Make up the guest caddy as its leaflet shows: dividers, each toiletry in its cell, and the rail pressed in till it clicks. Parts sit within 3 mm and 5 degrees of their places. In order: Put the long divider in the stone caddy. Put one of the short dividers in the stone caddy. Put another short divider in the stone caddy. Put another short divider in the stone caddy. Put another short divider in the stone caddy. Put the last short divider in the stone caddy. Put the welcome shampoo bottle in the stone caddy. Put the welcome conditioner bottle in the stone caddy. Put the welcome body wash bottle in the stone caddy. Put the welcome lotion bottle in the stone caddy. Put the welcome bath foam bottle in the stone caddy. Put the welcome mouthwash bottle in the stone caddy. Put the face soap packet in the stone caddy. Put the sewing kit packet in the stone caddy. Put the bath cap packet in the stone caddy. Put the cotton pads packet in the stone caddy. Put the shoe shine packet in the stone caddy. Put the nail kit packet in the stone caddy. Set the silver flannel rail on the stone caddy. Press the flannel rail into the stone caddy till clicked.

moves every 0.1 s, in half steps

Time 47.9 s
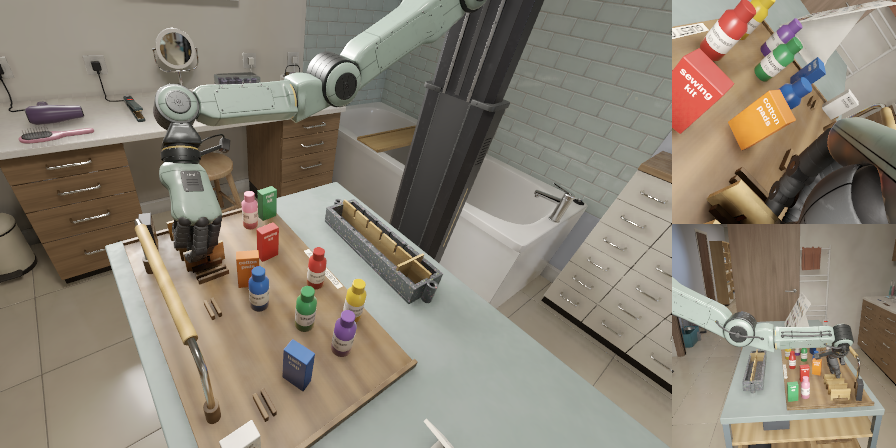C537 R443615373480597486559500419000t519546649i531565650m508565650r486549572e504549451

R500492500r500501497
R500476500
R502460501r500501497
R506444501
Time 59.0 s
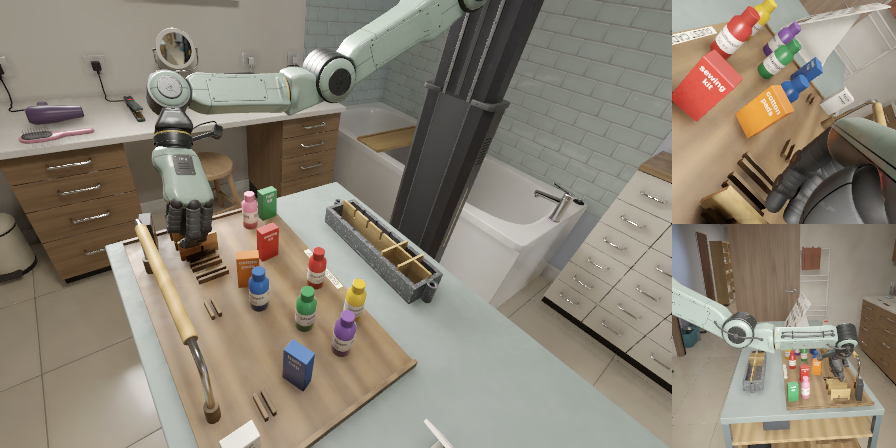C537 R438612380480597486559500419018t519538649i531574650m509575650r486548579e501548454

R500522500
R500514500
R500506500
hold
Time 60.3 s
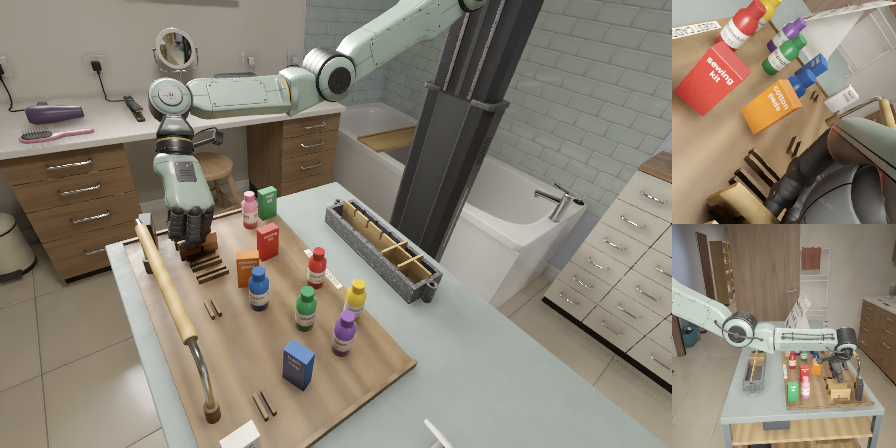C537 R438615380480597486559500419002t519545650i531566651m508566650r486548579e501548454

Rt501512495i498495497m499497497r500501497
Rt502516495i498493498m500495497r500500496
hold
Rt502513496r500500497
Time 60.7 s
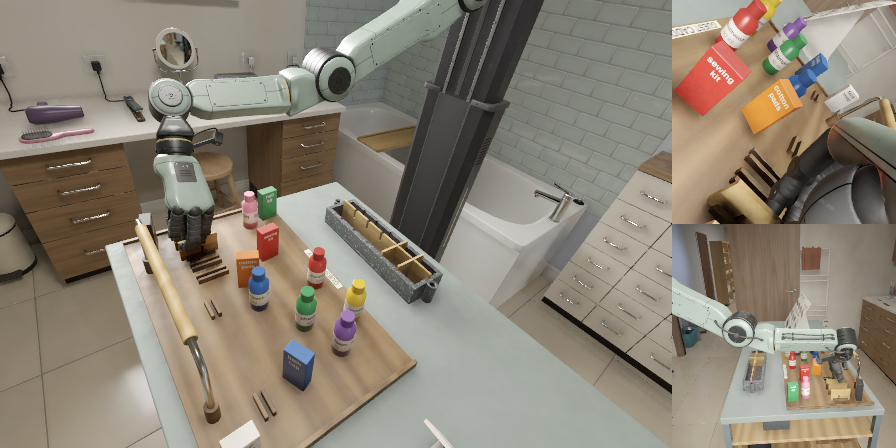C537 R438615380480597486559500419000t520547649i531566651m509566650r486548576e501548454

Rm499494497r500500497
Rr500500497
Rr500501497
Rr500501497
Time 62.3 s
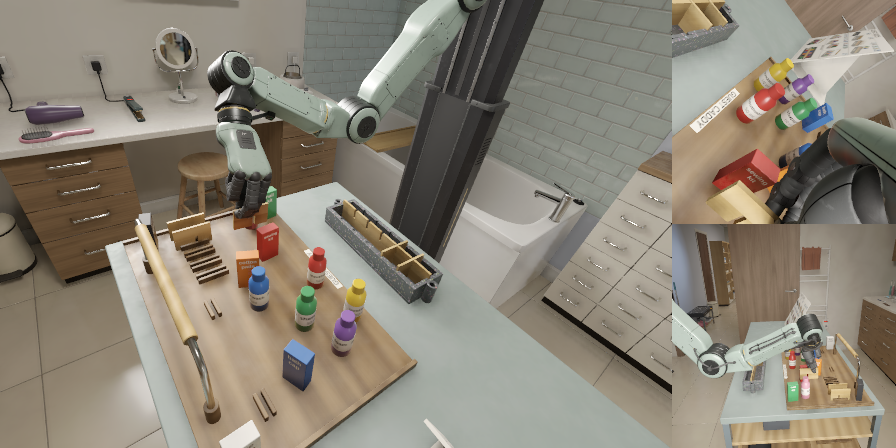C537 R465602395480597484556498418000t519547649i530566650m508566650r486551568e522577467

R599488528500502496500
R604488519500502496500
R604490513
R607490507499500497500
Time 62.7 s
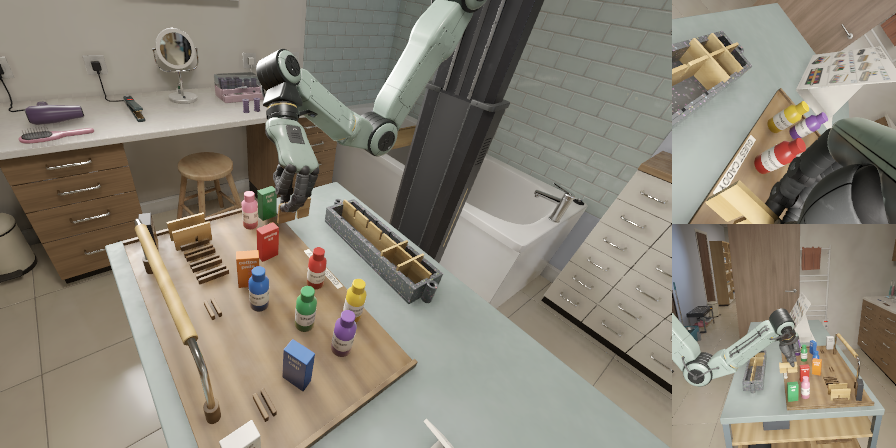C537 R488599399480597483555497417000t519547649i530566650m508566650r486551568e537587473

R607488501
R607488496502498496500
R607490492502496496500
R609494488
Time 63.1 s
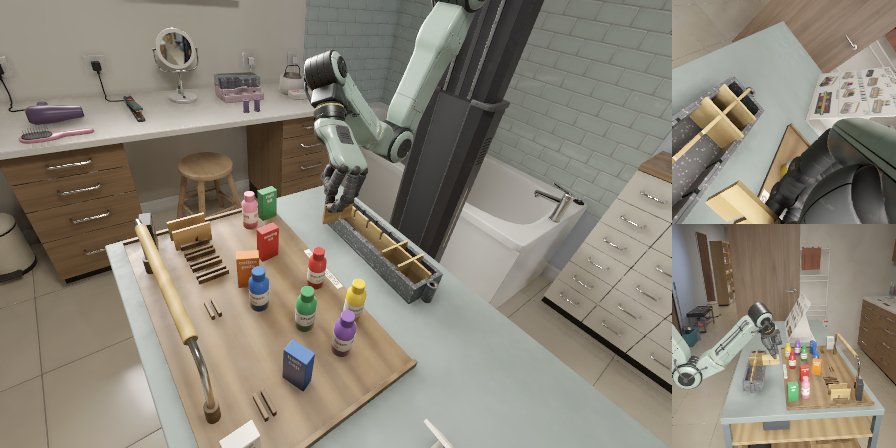C537 R509597399481597483556497417000t519547649i530566650m508566650r486551568e550593476

R606498489
R599500490499498497500
R581506491
R557514495
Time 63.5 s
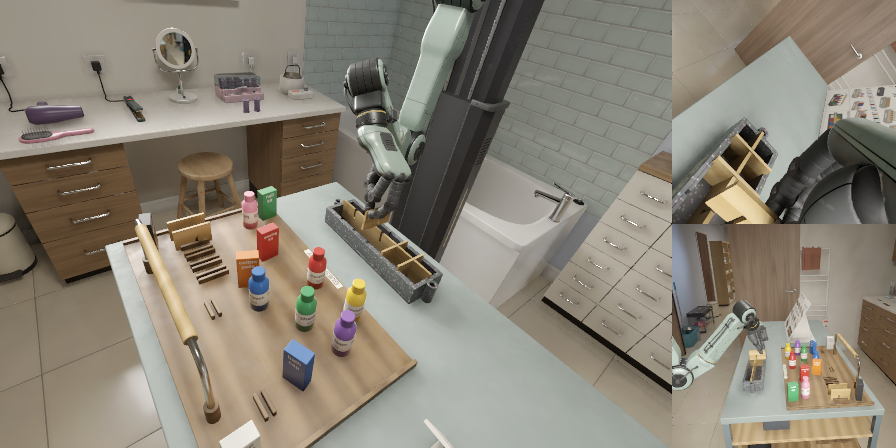C537 R532598396482597483557496418000t519547649i530566650m508566650r486551568e561596480

R531514499
R512506499
hold
hold
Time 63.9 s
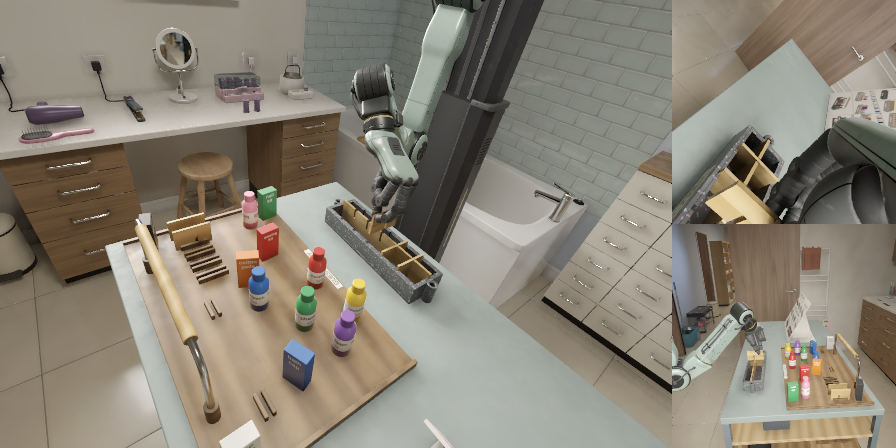C537 R535599396483597483557496418000t519547649i530566650m508566650r486551568e564597482

hold
R499506502497500501500
R500516504496500500500
R503520503494500504500
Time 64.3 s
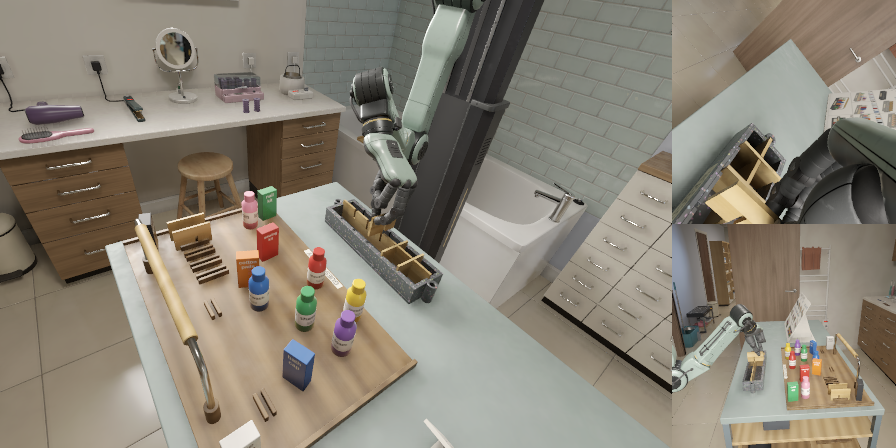C537 R535601396483597481557495418000t519547649i530566650m508566650r486551568e565597484

R501518503493500506500
R502516501496500505500
R502514501
R504508502
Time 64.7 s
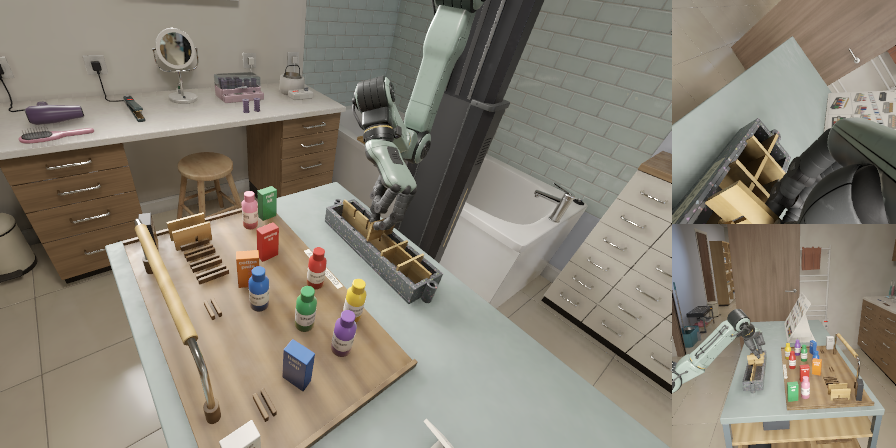C537 R535605397480595478557494418000t519547649i530566650m508566650r486551568e568598488

R505504504
R498506499505500494500
R492508494510500487500
R492506494507500490500t501513496m500495498
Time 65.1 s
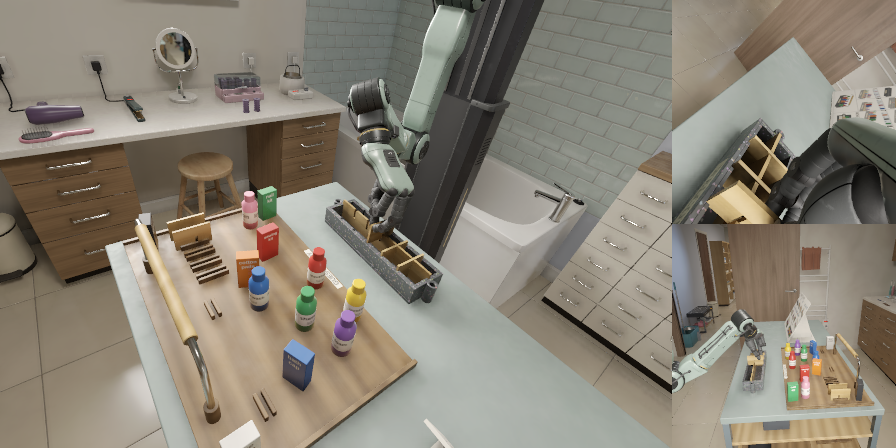C537 R535606396485597483557494418000t519547649i530566650m508566649r486551568e567597486

hold
hold
hold
hold
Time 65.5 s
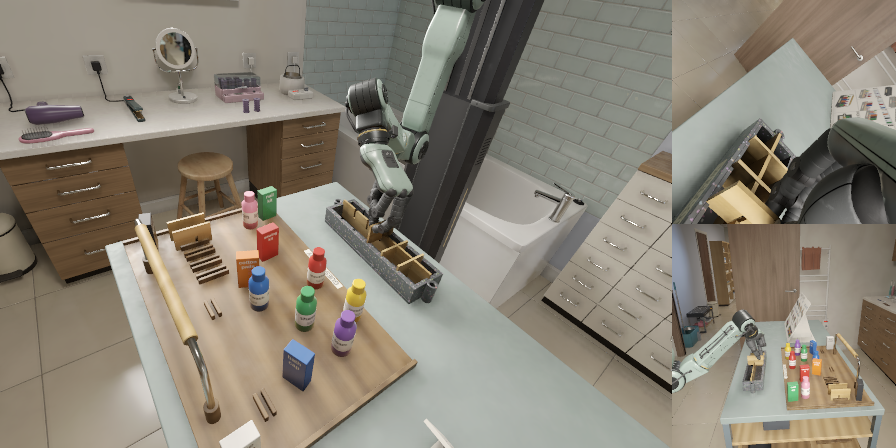C537 R535606396486597483557494418000t519547649i530566650m508566650r486551568e566597486

R500508500
R500514500
R500516500
R499516502
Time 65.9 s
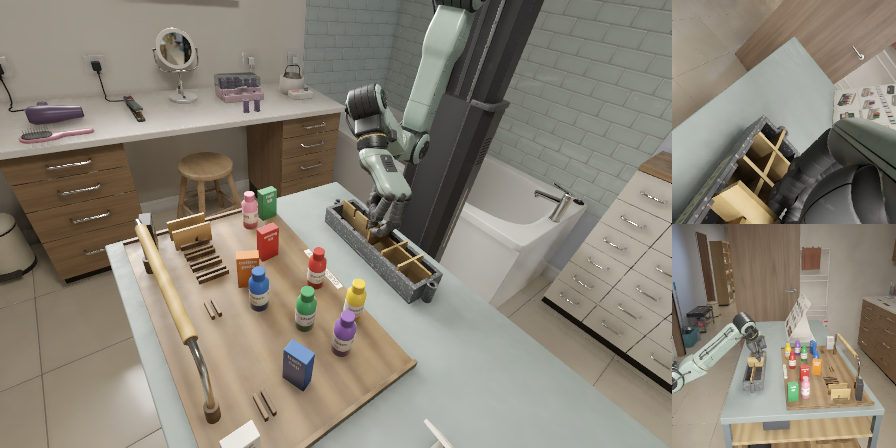C537 R535609396485597483557494418000t519547649i530566650m508567650r486551568e567598487

R499510502
R500504500
hold
hold
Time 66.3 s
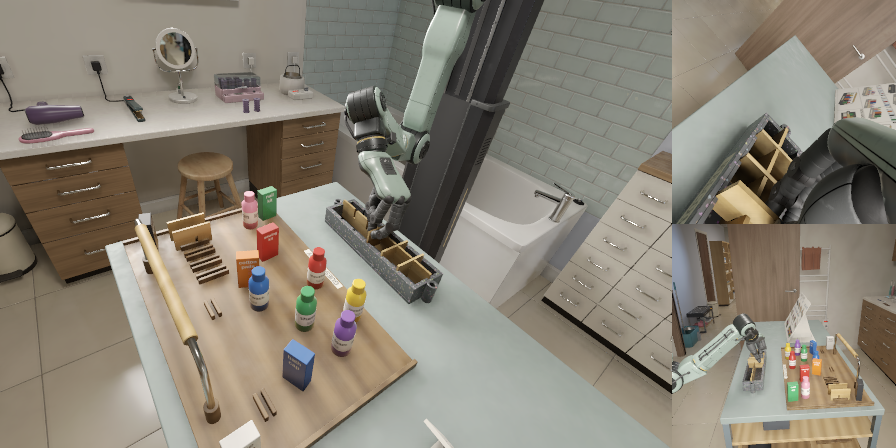C537 R535610396486597483557494418000t519547649i530566650m508567650r486551568e567598487

R500512500
R500524500501500503500
R502522501
R502512501
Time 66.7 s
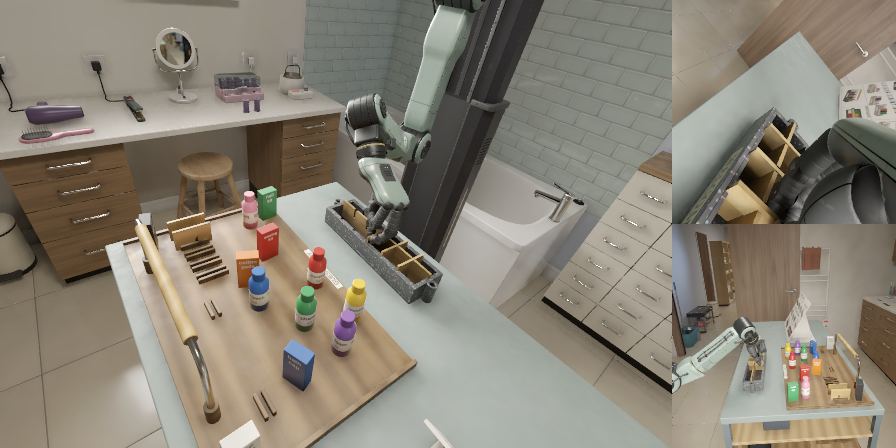C537 R535614396484597483557495418000t519547649i530566650m508567650r486551568e569598489

R500506500
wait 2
Rt501510497i499494498m499496499
R500500500t500503499i500498499m500499499
Rt500499500i500501500m500501500
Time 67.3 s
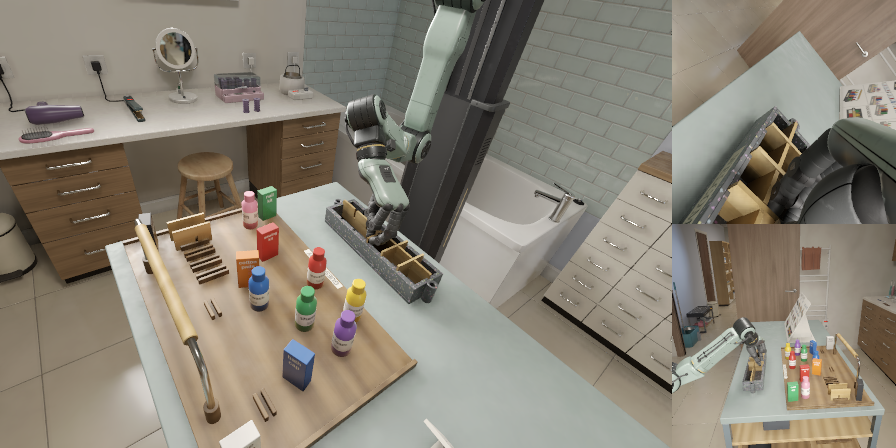C537 R535614396484597483557495418001t519546649i531566651m508567650r486551568e569598489

hold
Ri500501500m500501500
Rt500499500i500501500m500502500
Rt500497500i500503500m500504500
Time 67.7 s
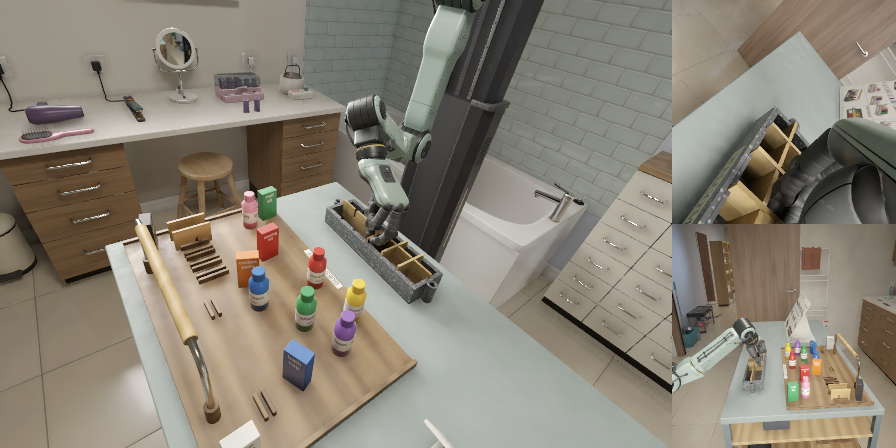C537 R535614396484597483557495418004t519545649i531568651m508568650r486551568e569598489

Rt500493500i500507500m500508500r500499503
Rr500498507
Rm500503500r500497508
Ri500501499r500498508
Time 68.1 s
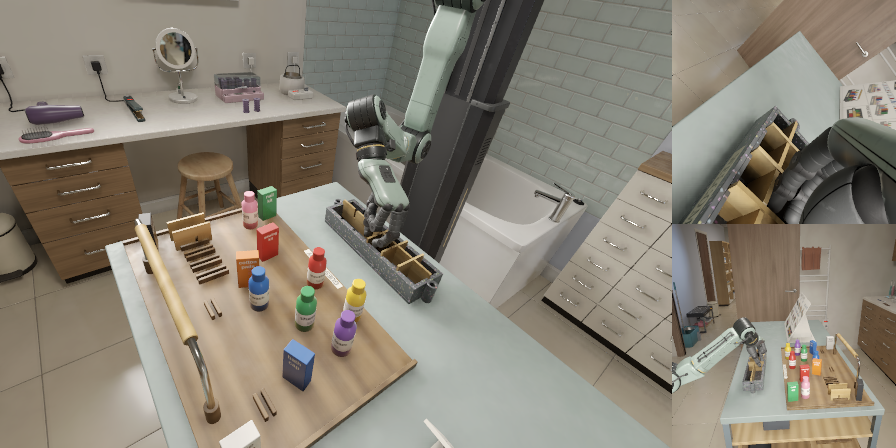C537 R535614396484597483557495418018t519538649i531574651m508576650r486549574e569598489

Rm500499500
Rr500500503
hold
hold
R500484500r500500501
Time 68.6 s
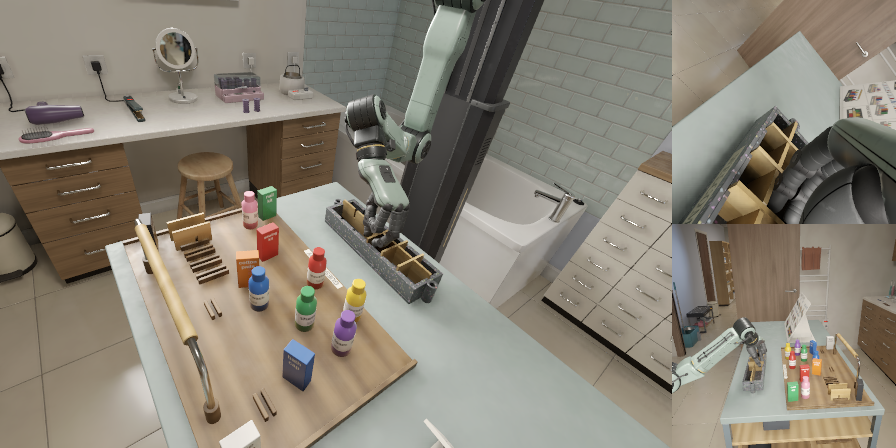C537 R535614396484597483557495418017t519538649i531574650m508575650r486548579e569598489

R496470498
R481470498
R460474495
R433472492
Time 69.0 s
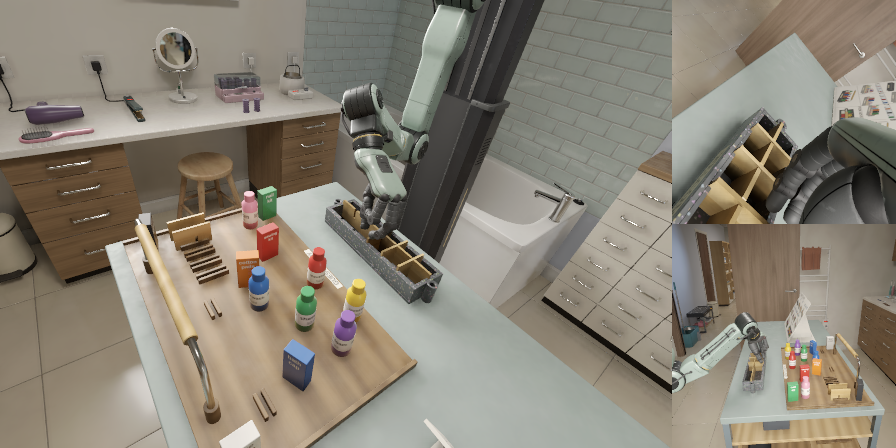C537 R531608396484597483557495418017t519538649i531574650m508575650r486548580e565597485

R411468488
R401468486502500501500
R397468486501500503500
R398470488501498503500
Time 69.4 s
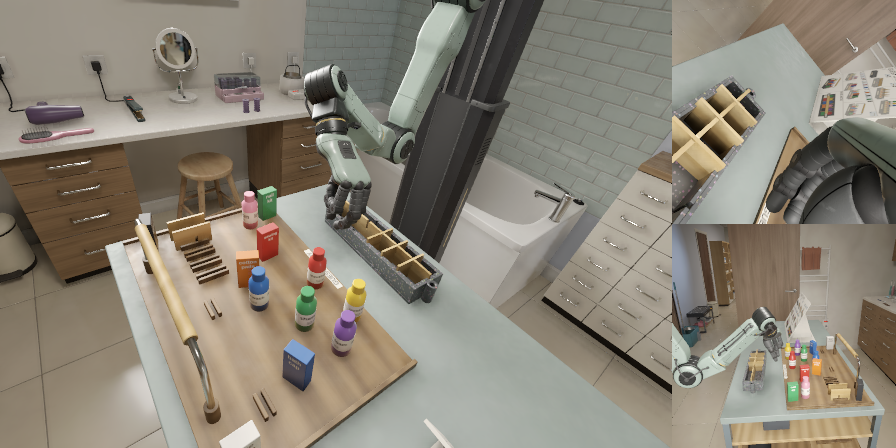C537 R509601393484597483557495418017t519538649i531574650m508575650r486548580e550592474

R397474490
R396482492501500503500
R393490493
R394502496501500503500
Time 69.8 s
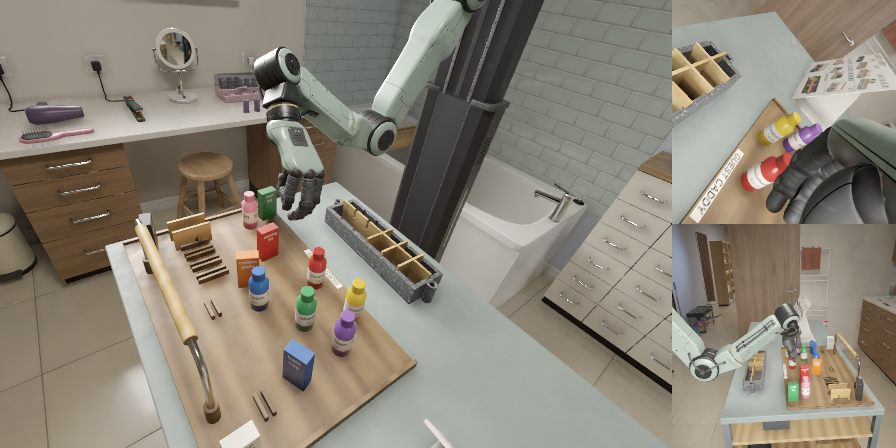C537 R485597391484597484558496419017t519538649i531574650m508575650r486548580e533583467

R394512496502498505500
R396520496
R398522497
R405522496
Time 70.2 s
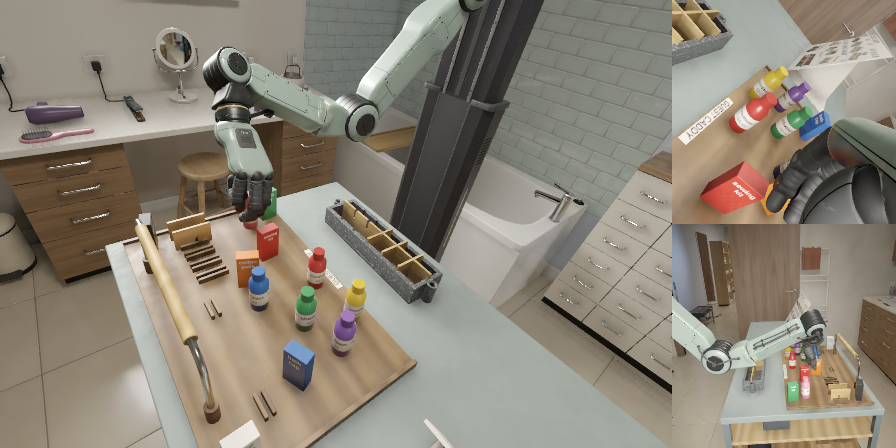C537 R462601390483597485559498419017t519538649i531574650m508575650r486548580e519573463

R412518495500500504500
R422516493
R433514493
R440514492501500503500
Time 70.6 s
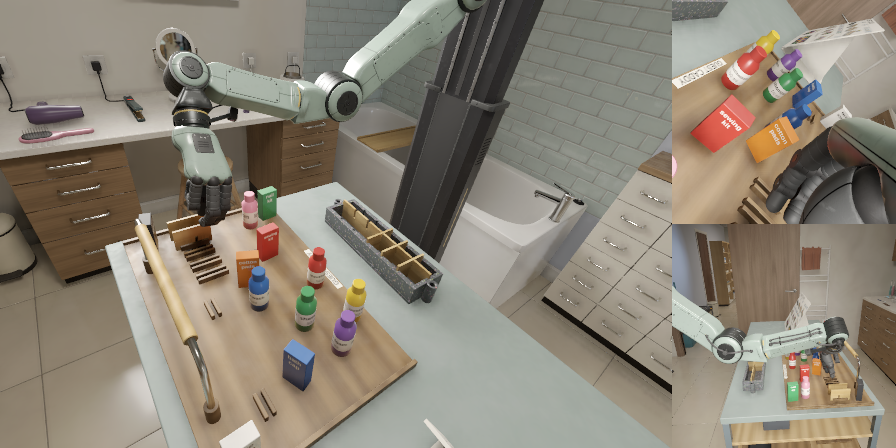C537 R444605389482597485559499419017t519538649i531574650m508575650r486548580e506560460

R444512492
R452512495
R466510498
R486506498
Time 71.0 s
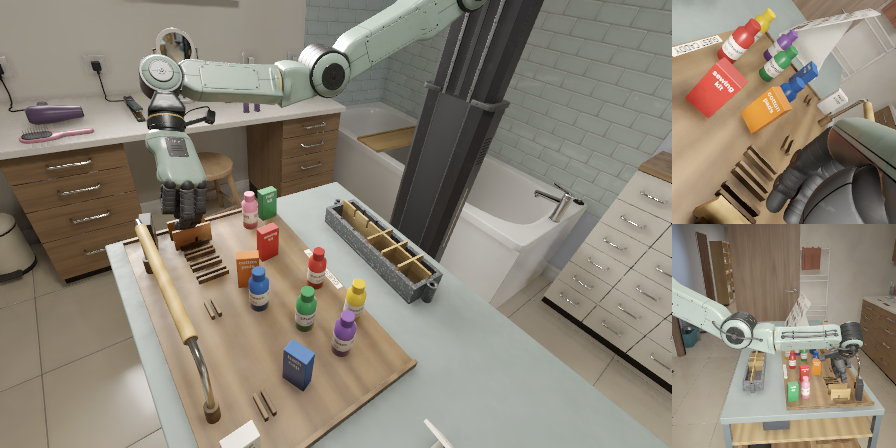C537 R434607388482597486559499419017t519538649i531574650m508575650r486548580e497546458

hold
hold
hold
R500514500501502503500
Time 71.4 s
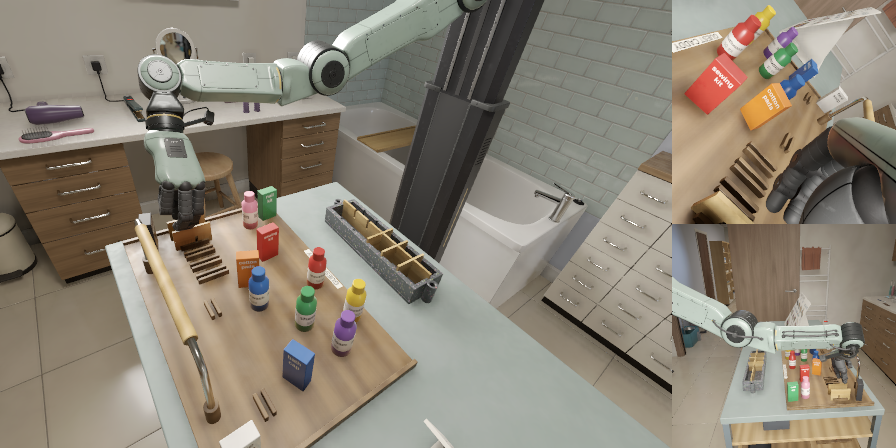C537 R433607388481597485559500419017t519538649i531574650m508575650r486548580e497546458

R500526500
R502528501
R500524500
R500520500
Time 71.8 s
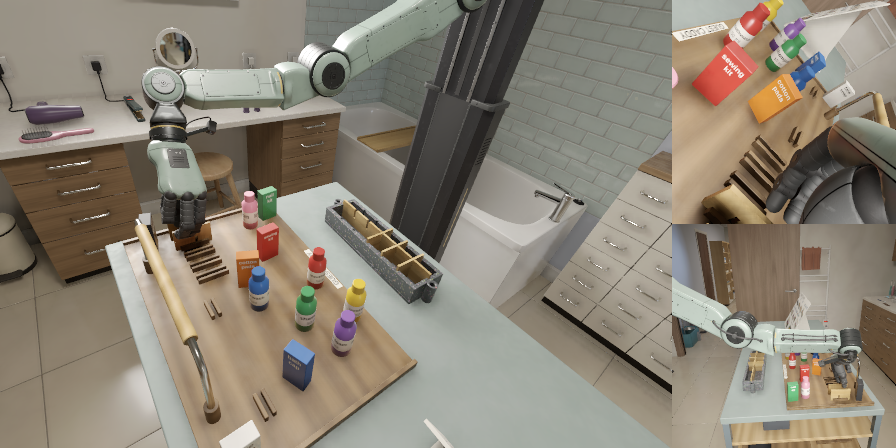C537 R433612388480597486559500419017t519538649i531574650m508575650r486548580e498546458

R500512500
hold
hold
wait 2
Rt500505499i500498500m500497500
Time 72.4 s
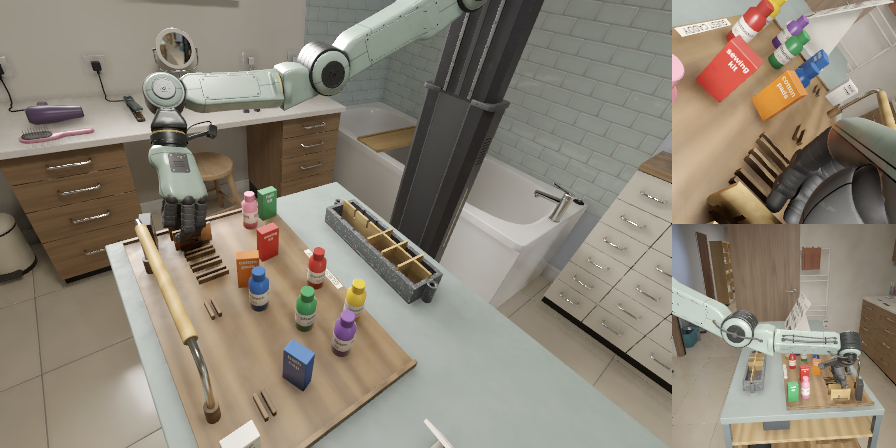C537 R433615388480597486558500419017t519538649i531574650m508575650r486548580e498546457

Rt500507499i500496500m500495500
Rm500495500
Rt500504500i500496500m500495500
Rt500503500i500496500m500495500
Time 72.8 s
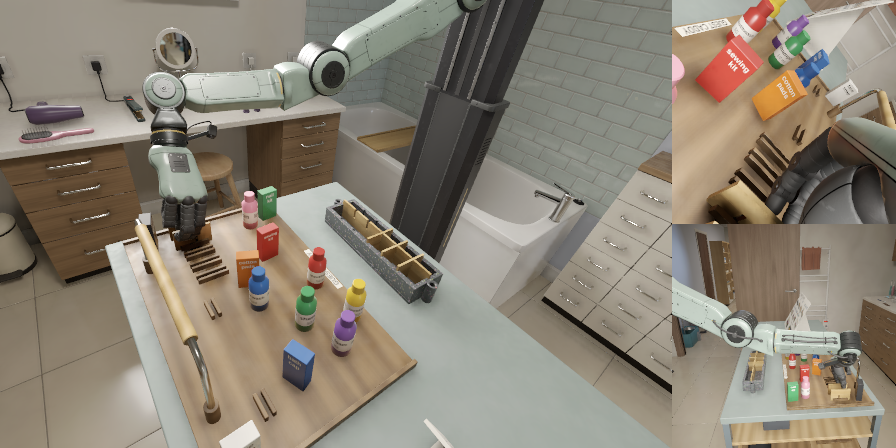C537 R433615388480597486558500419006t519545648i531570650m508569650r486548580e498546458

Rt500503500i500496500m500495500
Rt500499500i500496500m500499500
Ri500495500
Rt501503499i499500500m500498499
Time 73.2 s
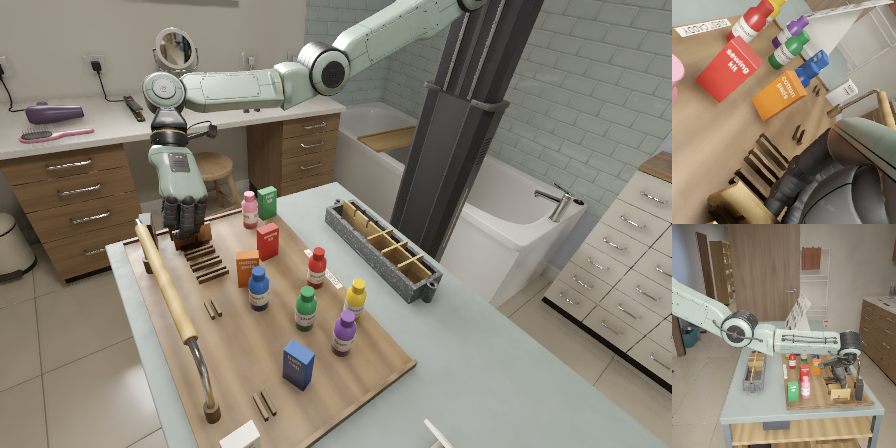C537 R433615388480597486559500419003t519544649i531566650m508567650r486548580e498546458

Rt501509498i499499499m499495498r500501498
Rt502514496i499497498m499493497r500500496
Rt501513496i499495498
R500500500r500500496
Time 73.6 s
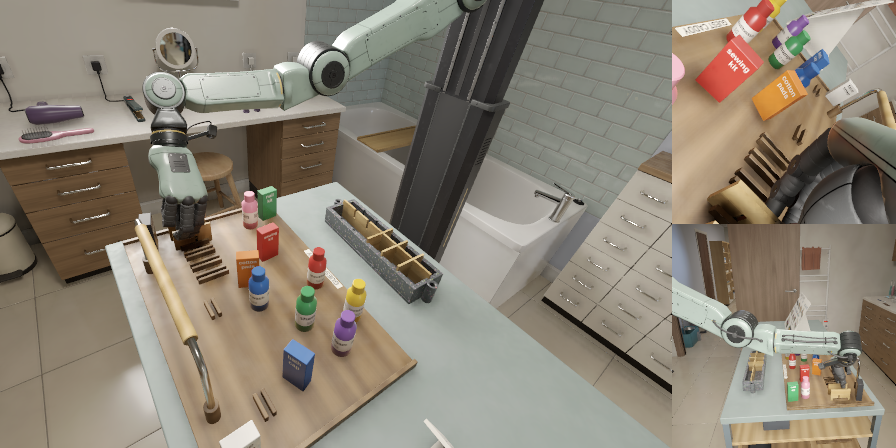C537 R433615388480597486559500419001t519546648i531566650m508566650r486548577e498546458

Ri499495498r500500497
Rr500500497
Rr500501497
hold
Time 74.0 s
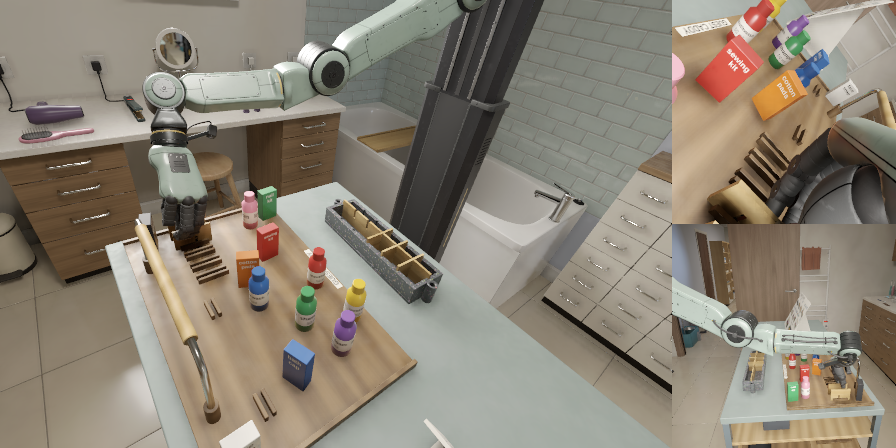C537 R433615388480597486559500419000t519546648i530566650m508566650r486549573e497546457

R500496500r500501497
R500482500e500482500
R500466500r500501497e500464500
R500456500e500458500
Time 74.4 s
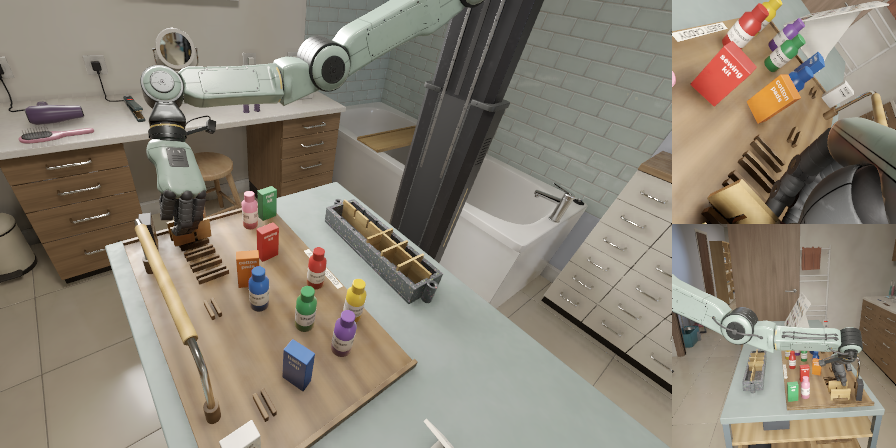C537 R433611388480597486558500419000t519546648i530566650m508566650r486550569e497542457

R502458501e502462501
R502466501r500501499e500462500
R500484500e500474500
hold
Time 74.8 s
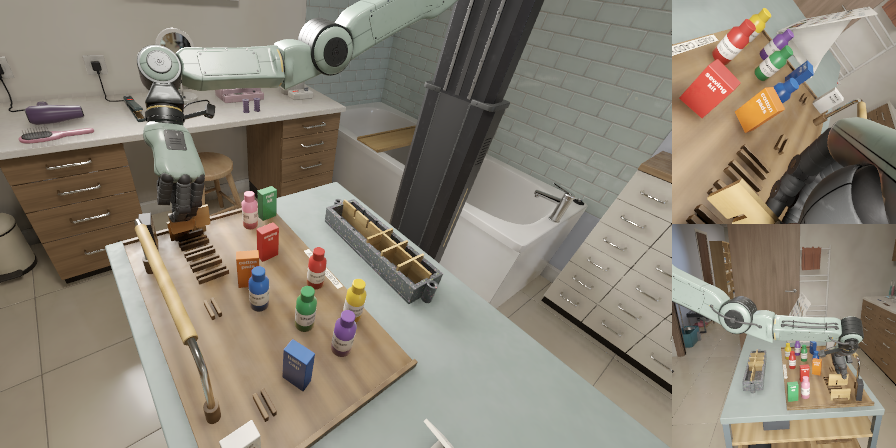C537 R433603388480597486558500419000t519546648i530566650m508566650r486551568e497534457

hold
hold
hold
R515494505
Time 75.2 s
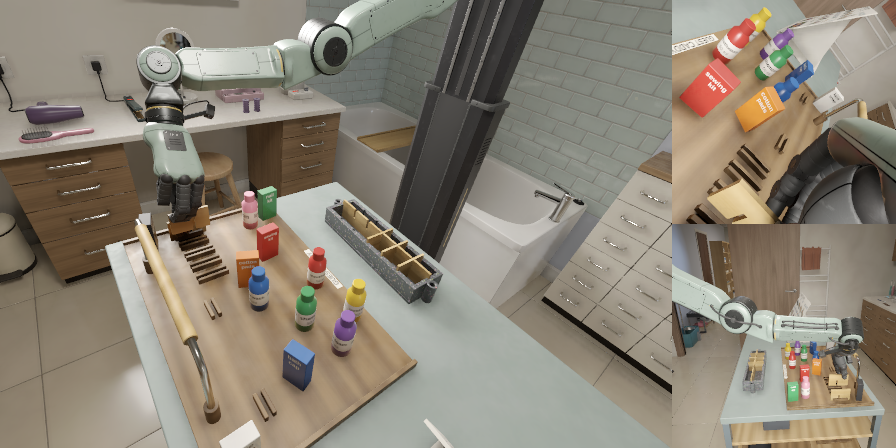C537 R433604388480597486558500419000t519546648i530566650m508566650r486551568e497534457

R530492507
R542494510
R550492512
R555494514
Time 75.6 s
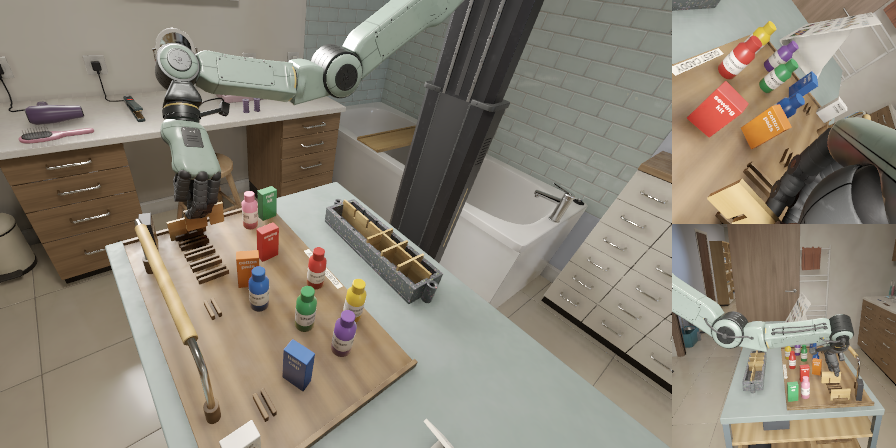C537 R441602390479597486558501419000t519546648i530566650m508566650r486551568e506549461

R559494516498498499500
R569494518
R579494519499498497500
R588494520
